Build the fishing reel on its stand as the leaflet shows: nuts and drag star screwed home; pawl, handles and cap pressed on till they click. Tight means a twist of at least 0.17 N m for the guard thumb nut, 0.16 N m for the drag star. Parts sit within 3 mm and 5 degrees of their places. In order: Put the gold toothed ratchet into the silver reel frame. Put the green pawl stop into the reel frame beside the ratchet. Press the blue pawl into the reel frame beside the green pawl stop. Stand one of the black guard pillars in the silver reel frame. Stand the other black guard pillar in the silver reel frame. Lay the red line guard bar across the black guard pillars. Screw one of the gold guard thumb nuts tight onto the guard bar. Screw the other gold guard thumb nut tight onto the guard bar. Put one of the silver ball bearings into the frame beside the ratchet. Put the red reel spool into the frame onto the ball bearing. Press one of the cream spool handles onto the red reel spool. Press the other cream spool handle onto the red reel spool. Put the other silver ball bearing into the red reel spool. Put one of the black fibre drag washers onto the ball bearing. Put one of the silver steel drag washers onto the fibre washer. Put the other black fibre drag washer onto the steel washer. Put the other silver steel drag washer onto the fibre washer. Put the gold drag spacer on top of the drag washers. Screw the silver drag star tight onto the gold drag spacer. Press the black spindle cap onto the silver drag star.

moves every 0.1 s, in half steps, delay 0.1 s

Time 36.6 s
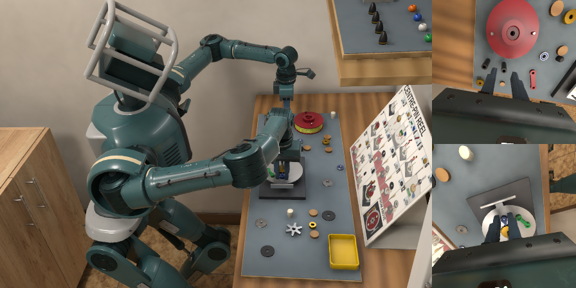C537 R524733509500600500402500522020e498659441 L537729588500600500485500401031e476678632

L500534500
L500522500500498500500
L500510500500498500477
hold
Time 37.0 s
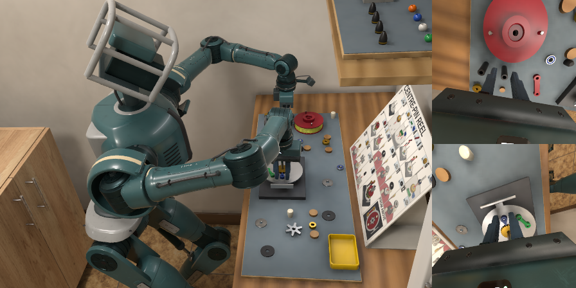C537 R524733509500600500402500522021e498659441 L537735588500600500486500401030e475679632

L500500500500502500500
hold
hold
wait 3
R500484500 L500486500
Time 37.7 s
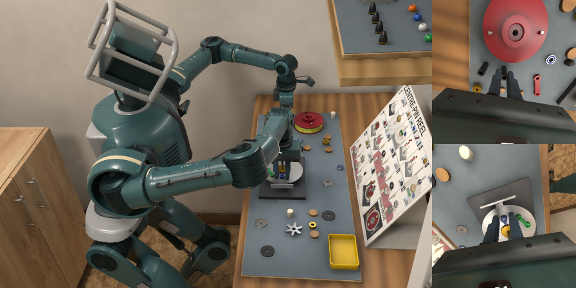C537 R524733509500600500403500522021e498659441 L537735588499600500485500401013e475679632

R499470498 L499468498e501486502
R499470484500492500500 L499456496
R498480465500480500512 L499452490
R499486440500466500500 L498446465
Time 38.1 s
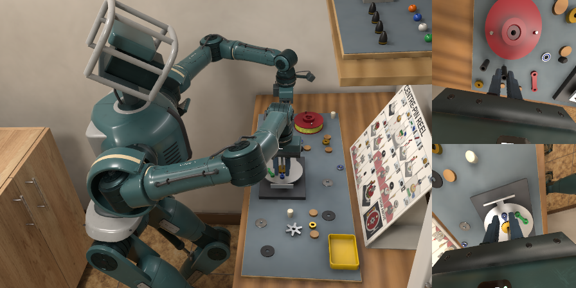C537 R523728506500600500402500518021e496656437 L537728587500600500485500401013e476677632

R499488417500454500500 L497444438
R498490407500450500500 L495454420
R498490407500448500500 L494470410e546482466
R498490407498448501500 L493476406
